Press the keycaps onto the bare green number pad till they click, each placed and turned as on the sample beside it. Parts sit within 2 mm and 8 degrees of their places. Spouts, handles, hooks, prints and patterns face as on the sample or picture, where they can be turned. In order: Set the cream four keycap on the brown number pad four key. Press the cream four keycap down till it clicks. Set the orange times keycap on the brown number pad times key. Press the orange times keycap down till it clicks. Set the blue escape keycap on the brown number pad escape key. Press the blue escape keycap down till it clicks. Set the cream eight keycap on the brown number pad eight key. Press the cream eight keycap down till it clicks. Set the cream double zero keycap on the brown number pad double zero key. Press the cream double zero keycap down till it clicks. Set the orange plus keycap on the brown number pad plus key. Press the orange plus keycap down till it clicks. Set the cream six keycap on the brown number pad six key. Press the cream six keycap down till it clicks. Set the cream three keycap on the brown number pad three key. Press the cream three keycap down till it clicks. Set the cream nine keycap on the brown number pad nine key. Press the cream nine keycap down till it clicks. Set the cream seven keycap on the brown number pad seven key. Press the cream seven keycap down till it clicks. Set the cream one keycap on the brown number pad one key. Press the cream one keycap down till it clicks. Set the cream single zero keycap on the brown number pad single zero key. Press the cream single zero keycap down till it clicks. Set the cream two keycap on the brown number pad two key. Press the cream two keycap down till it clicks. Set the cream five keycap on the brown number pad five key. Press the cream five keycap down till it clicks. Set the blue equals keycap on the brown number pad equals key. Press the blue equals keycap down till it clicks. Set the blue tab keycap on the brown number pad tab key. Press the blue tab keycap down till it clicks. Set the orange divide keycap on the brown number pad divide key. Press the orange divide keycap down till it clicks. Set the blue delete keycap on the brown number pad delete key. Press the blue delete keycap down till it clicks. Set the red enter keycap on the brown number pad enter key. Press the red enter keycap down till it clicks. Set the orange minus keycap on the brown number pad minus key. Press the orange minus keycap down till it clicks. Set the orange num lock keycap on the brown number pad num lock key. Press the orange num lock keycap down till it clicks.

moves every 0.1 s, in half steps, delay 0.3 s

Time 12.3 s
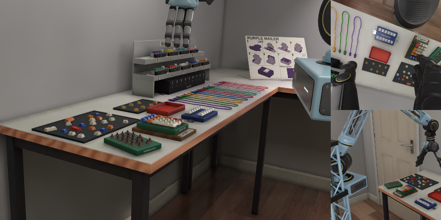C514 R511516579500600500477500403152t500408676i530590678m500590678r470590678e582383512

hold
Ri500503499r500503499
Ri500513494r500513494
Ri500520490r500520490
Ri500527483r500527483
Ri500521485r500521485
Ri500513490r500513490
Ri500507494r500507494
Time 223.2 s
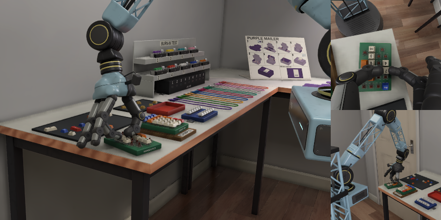C514 R471577484522593469429494430010t500482657i530609668m500516661r470612667e530424506

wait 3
R502498500
R502494500
R500490500
R498488500
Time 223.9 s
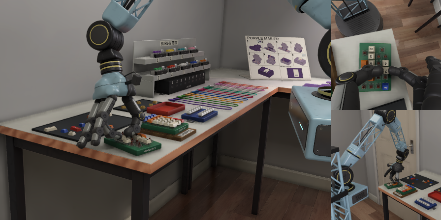C514 R471577484522593469429494430010t500482657i530609668m500516661r470612667e530424506

R496490502
R496494504
hold
hold
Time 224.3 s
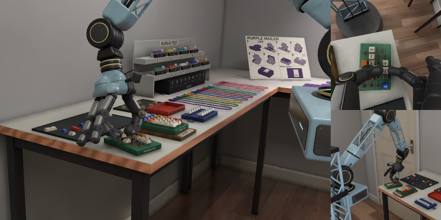C514 R471575484522593469429494430010t500482658i530609668m500515660r470612667e531423506

hold
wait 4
R500504498506498494500
R502510498511496489500
R500514496
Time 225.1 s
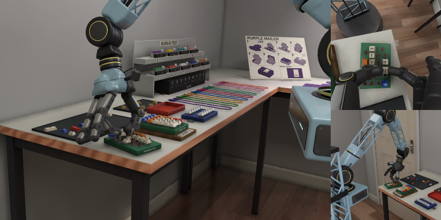C514 R471575485522592469429494430010t500482658i530609668m500515660r470612667e531423506

R502512498504498498500
hold
R500504498
hold
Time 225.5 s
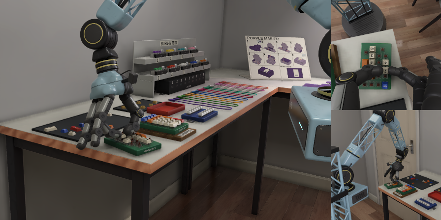C514 R471577484527593474430501428010t500482658i530609668m500515660r470612667e527425503

hold
hold
hold
hold
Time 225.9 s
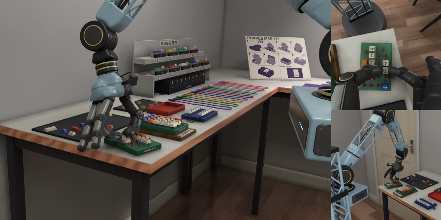C514 R471577484527593474431501428010t500482658i530609668m500515660r470612667e527425503

hold
R500502498
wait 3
Rt500502498m500496499
hold
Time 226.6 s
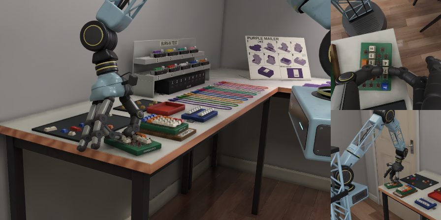C514 R471577484527593475431501428010t500482658i530609668m500515660r470612667e527425502

R500500498
hold
hold
hold
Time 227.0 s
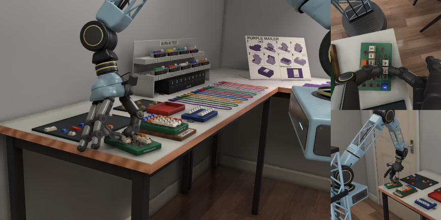C514 R471577484527593475431501428010t500481657i530609668m500515661r470612667e527425502

hold
hold
R502502500
hold
hold
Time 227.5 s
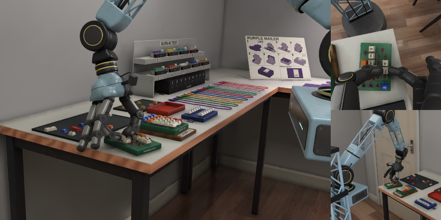C514 R471577484527593474431501428010t500481657i530609668m500515661r470612667e527425502

R500500500
hold
hold
R500496500
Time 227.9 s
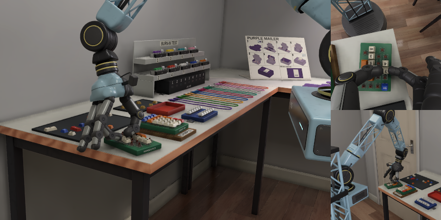C514 R471577484527593474431501428010t500481657i530609668m500515661r470612667e527425502

R500492500
R500488500
R498488500
R496490502
R496494504
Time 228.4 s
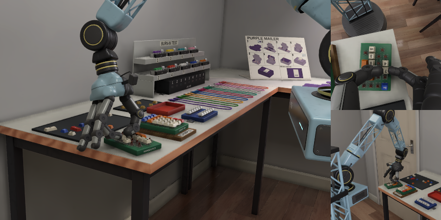C514 R471576484527593474431501428010t500481657i530609668m500515661r470612667e527424502

hold
hold
R500500500
hold
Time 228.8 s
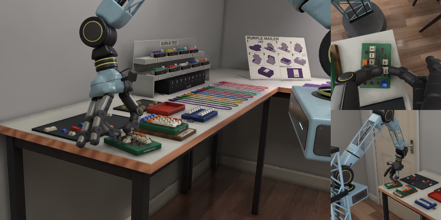C514 R471574484527593474431500428010t500481657i530609668m500515661r470612667e528423502

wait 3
R502506500492504507500
R504510500487506513500
R506512502
R502510500496502504500t500502500i500501500m500496497
R500508498
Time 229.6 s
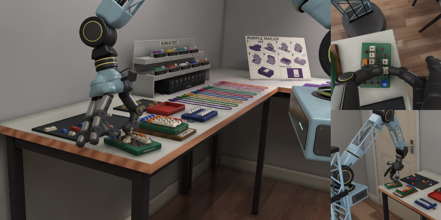C514 R470575484526593473430498429010t500481657i530609668m500515661r470612667e529423503

hold
R502502502
hold
hold
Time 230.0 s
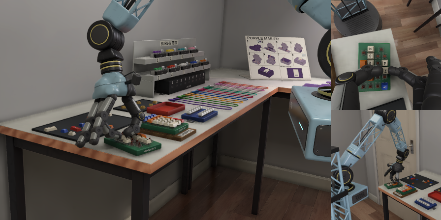C514 R471577484521592468429492430010t500481657i530610668m500515660r470612667e530424507

hold
hold
R502502498
hold
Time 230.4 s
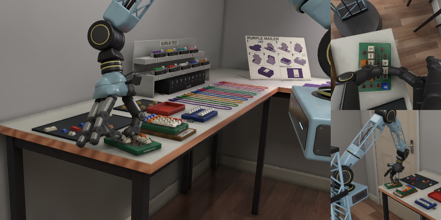C514 R471577484521593468429492430010t500482657i530610668m500515660r470612667e531424507

R502502498498500500500
hold
hold
hold
hold
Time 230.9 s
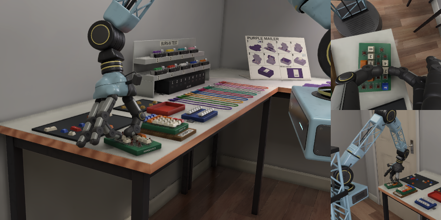C514 R471577484521592468429492430010t500482657i530610668m500516660r470612667e531424507

Rt500501500m500498499r500502499
Rt500499500m500499500r500501500
Rm500501500
hold
Rt500498501m500502500
hold
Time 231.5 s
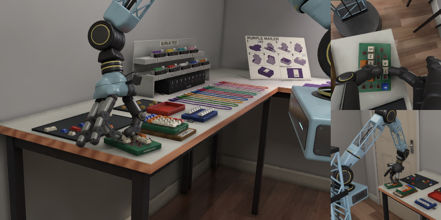C514 R471577484521592468429492430011t500482657i530610668m500516661r470613667e531424507

Rt500498501
Rt500497501
R502500500
R502496500
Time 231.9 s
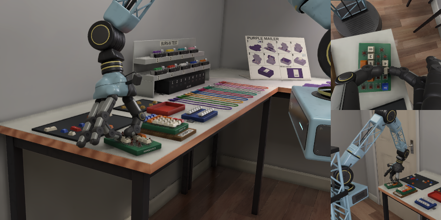C514 R471577484521592468429492430012t500481657i530610668m500517661r470612668e531424507

R500492500
R498488502t500498501
R498488502
R496490504t500500501i500503498m500501500r500503498
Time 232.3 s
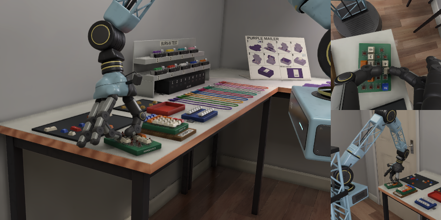C514 R471577484521592468429492430014t500480657i530610668m500518661r470612668e531424507

Rt500501500i500508494r500508494
Rt500502500i500511492
Ri500510492r500506495
Ri500506495m500500499r500505495
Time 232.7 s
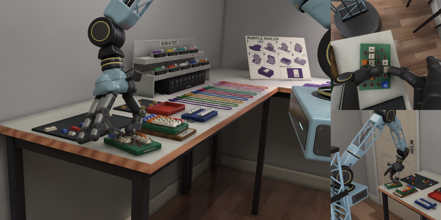C514 R471574484521592468429492430016t500478658i530611668m500518661r470612667e532423507

Ri500503497r500505496
Ri500504496r500505496
hold
Ri500505496r500504496
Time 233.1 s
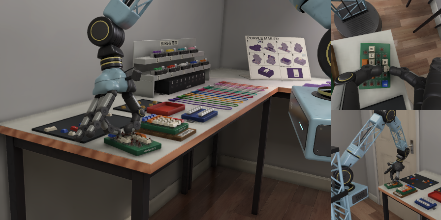C514 R471574485521592468429492430015t500480658i530621660m500518660r470618663e532423507

Ri500503497
Ri500503497m500499500r500502498
hold
hold
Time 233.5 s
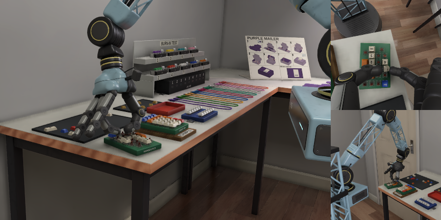C514 R471574485521592468429492430015t500480658i530624658m500518660r470623658e532423507

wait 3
R500490500502506502500m500501500
R500480500504514502500
R502480500506524504500
R502490500506532504500
R500496500508538503500
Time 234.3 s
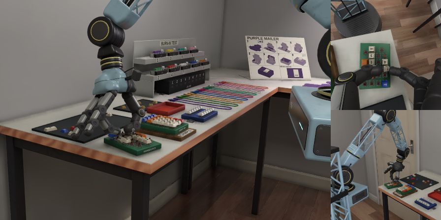C514 R471574485520592468428492431014t500480658i530625657m500517660r470625657e532422507

R500496498510538503500
R500498498510538503500
R502498498510538503500
R502498500510538501500
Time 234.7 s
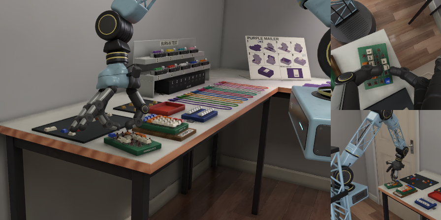C514 R470571485510595469413493451015t500480658i530625657m500518660r470625657e537416501

R500498498510538501500
R500500498510538501500
R500498500510536501500
R500498500510536499500
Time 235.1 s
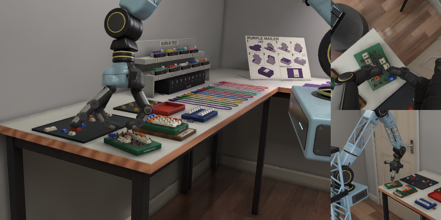C514 R471571484501597475403495476015t500480658i530625657m500518660r470625657e540411495

R500498500510538499500
R500498498510538497500
R500498498510536497500
R498498498510536497500
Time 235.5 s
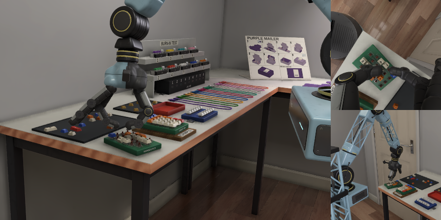C514 R470571485495598482400495502015t500480658i530625657m500518660r470625657e540408487

R500498500510538495500
R500498500510538495500
R498500500510536493500
R498500500510536493500
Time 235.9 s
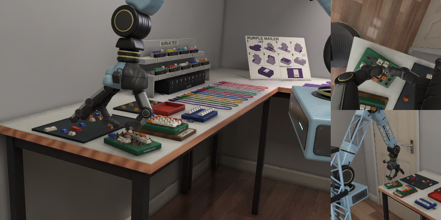C514 R470570485493599490404496529015t500480658i530625657m500518660r470625657e539406477

R498498500510536493500
R500502500508532493500
R500506502506528496500
R500514502504518496500
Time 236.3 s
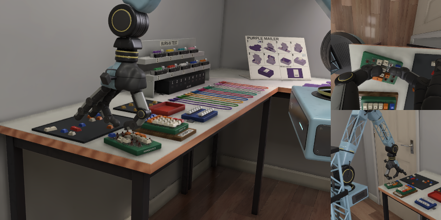C514 R470570485495600497415498553015t500480658i530625657m500518660r470625657e536406467

R498516500502510498500
R500512500
hold
hold
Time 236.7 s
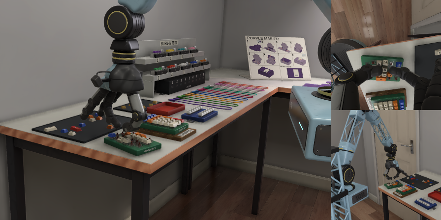C514 R470571485498600501425498566015t500480658i530625657m500518660r470625657e534408464

hold
R500508500
R500516500
R500522500
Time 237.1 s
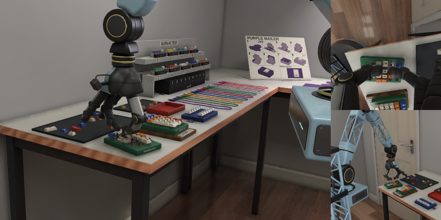C514 R470573485499600501426498568015t500480658i530625657m500518660r470625657e533408463

R498518500
R500514500
R500510500
Rt500499500
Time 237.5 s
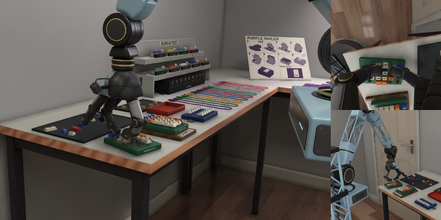C514 R470576485499600501426499567015t500480658i530625657m500518660r470625657e531410464

hold
hold
Rt500503501m500497501
Rt500504501m500496501
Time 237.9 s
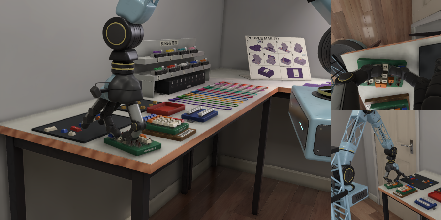C514 R470578485499600501426499567015t500480657i530625657m500518660r470625657e529411464

Rm500495500
Rt500500501m500498500
R500504500t500500499i500498502m500496497r500497502
Ri500493506r500493506
Rt500501499i500493506m500496498r500493506
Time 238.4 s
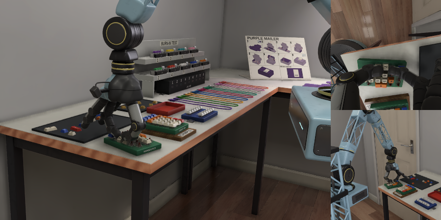C514 R470577485499600501426499567010t500482658i530625657m500516661r470625657e529411464

Ri500493505r500494505
Ri500494504r500494505
Ri500495504r500495504
hold
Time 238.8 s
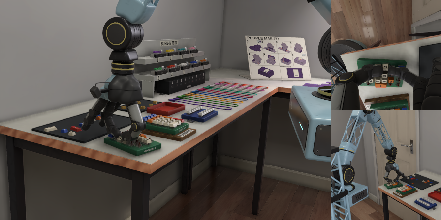C514 R470578485499600501426499567011t500482657i530620661m500516660r470619661e529411464

hold
hold
hold
R500500500
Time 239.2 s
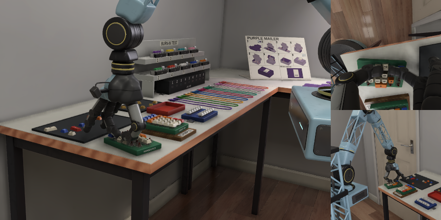C514 R470578485499600501426499567011t500482657i530614666m500516660r470613666e529411464

R500498500
R500494500
R500490500
R500484500
R500480500
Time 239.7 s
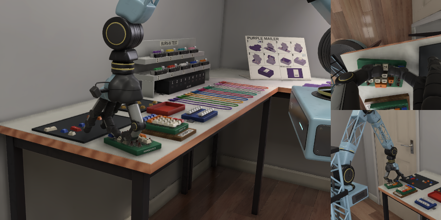C514 R470577485499600501426498567011t500482657i530613667m500515660r470613667e530411464

R500482500
hold
hold
hold
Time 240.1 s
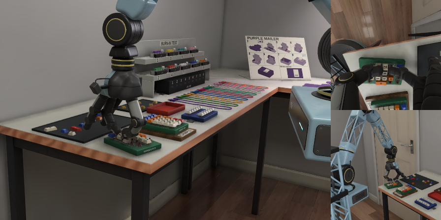C514 R470574485499600501426498567010t500481658i530613667m500515660r470613667e532409463

R493492513500496502500
R480484528498490504500
R464488553493482509500e497506542
R451500572489478511500e484518551
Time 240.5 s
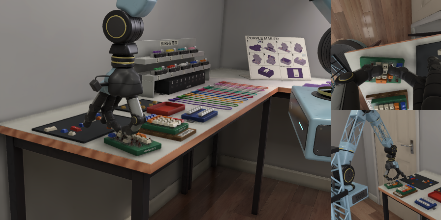C514 R470574485499600501426498567010t500481658i530613667m500515660r470613667e532409463

R444508580487474513500e472528554
R444508580489474513500e472532560
R444508580489474513500e478536580
R444510582487474511500e483542596
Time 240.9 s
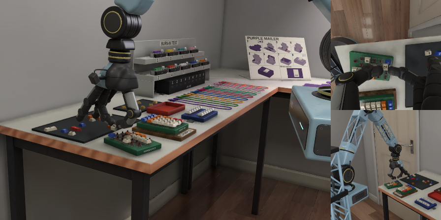C514 R461572496493600495418497557010t500481658i530613667m500515660r470613667e530412473

R449512574487476511500
R456514561489480509500
R471518538492486507500
R486520521
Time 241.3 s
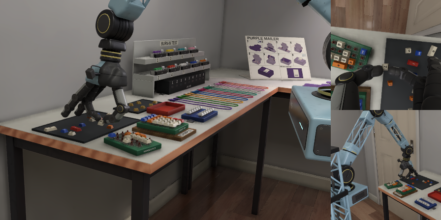C514 R451573511488598487410495543010t500481658i530613667m500515660r470613667e526418485

R495512508
R498502502500500502500
R500500500
hold
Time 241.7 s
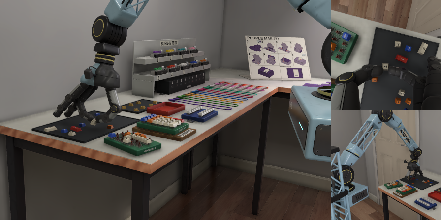C514 R445577520486597480406494533010t500481658i530613667m500515660r470613667e523425498

hold
R500510500
R500520500
R500522500
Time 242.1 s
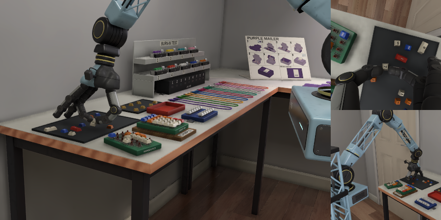C514 R445578520485597480406493533010t500481658i530613667m500515660r470613667e524425498

R500514500
R500506500
hold
hold
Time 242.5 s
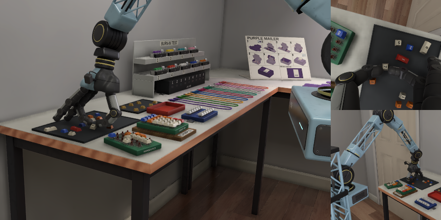C514 R444581520486597480406493533010t500481658i530613667m500515660r470613667e522427499

R502500500m500498499
Rt500501500m500499500
Rt500499500m500501500
hold
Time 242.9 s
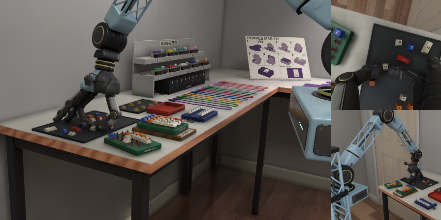C514 R444581520485597480406493533010t500481658i530613667m500515660r470613667e522427499

Rt500498500
Rt500498500m500502500
Rt500497500m500503500
Rt500499500
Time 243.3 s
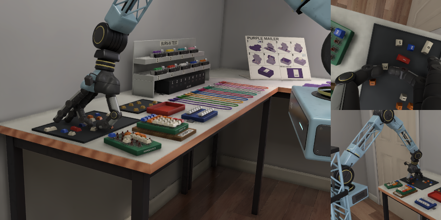C514 R445581520485597480406493533012t500481658i530613667m500516660r470613667e522427499

hold
hold
hold
hold
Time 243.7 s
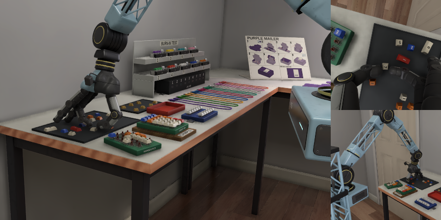C514 R445581520485597480406493533017t500479658i530613667m500519660r470613667e522427499

R500498500
R500486500496500498500
R498474498492500499500
R498474498486500497500i500506496m500501500r500506496
R498482496480500496500i500509493r500509493
R498492496480500496500i500509493r500509493
R498498498484500497500i500506494r500506495
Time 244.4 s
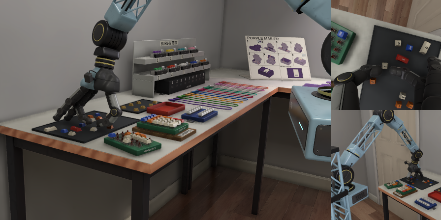C514 R444579520486596477406494533017t500479658i530613667m500519660r470613667e523427500

R498502496r500503497
R500506500i500503497r500502498
Rr500502498
Ri500505496r500504496
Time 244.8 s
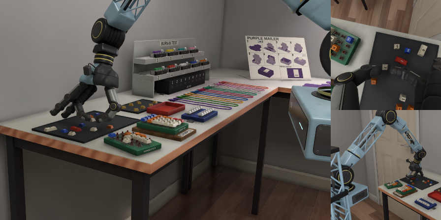C514 R444576519489593465406501533017t500479658i530621660m500520660r470623659e523430506

R500500500i500505496
Ri500503497
hold
Ri500502498r500505496
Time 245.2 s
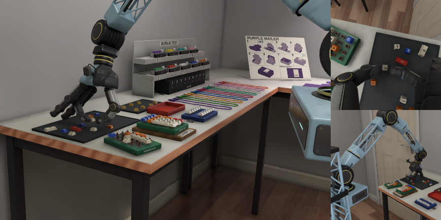C514 R444577519489593464406501533017t500479658i530623659m500520660r470622660e523430506

hold
R500506496r500502498
R500514494500502502500
R499524492500502504500
